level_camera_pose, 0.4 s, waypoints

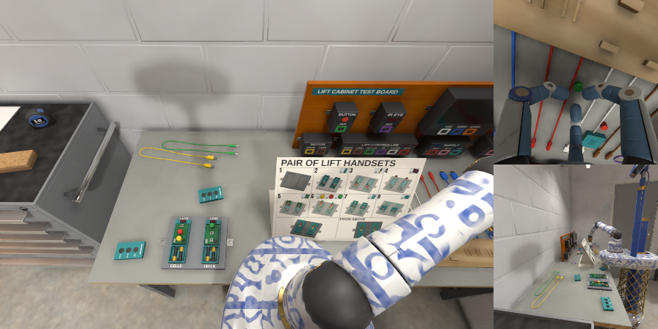R 679 774 309, -1 100 0, -98 -1 20, 23, tips 0 -20 132, 17 9 132, -17 10 132. Base. Camera 794, 0 82 58, 100 0 0
R670693327499600500402499520023t500500500i500500500m500500500 B500500500

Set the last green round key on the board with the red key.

R669697325499600500402499520023m500499500
